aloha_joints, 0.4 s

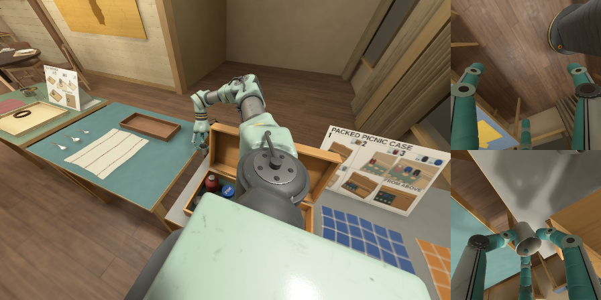R joints 90 72 -119 64 -85 91 12, 390 -556 912, -14 33 -93, -53 77 35, 37, tips 0 -26 146, 24 14 146, -23 13 146. L joints 110 29 65 110 27 121 84, 124 597 1197, 0 0 -100, 0 -100 0, 142, tips 0 82 147, 71 -41 147, -71 -41 147. Torso joints 443. Base. Head -67 46. Camera 57 -75 1480, 27 -64 -72, -92 -39 0
[1.914, 0.501, 1.129, 1.923, 0.465, 2.119, 1.465, 1.00, 0.000, 0.082, 0.147, 0.071, -0.041, 0.147, -0.071, -0.041, 0.147, 1.565, 1.257, -2.083, 1.116, -1.484, 1.585, 0.210, 0.26, 0.000, -0.026, 0.146, 0.024, 0.014, 0.146, -0.023, 0.013, 0.146, 0.443, 0.000, 0.000, 0.000, -1.166, 0.799]

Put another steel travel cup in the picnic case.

[1.914, 0.502, 1.128, 1.924, 0.464, 2.119, 1.465, 1.00, 0.000, 0.082, 0.147, 0.071, -0.041, 0.147, -0.071, -0.041, 0.147, 1.686, 1.248, -2.064, 1.549, -1.663, 1.592, 0.406, 0.16, 0.000, -0.017, 0.143, 0.010, 0.007, 0.141, -0.009, 0.006, 0.141, 0.443, 0.000, 0.000, 0.000, -1.164, 0.798]
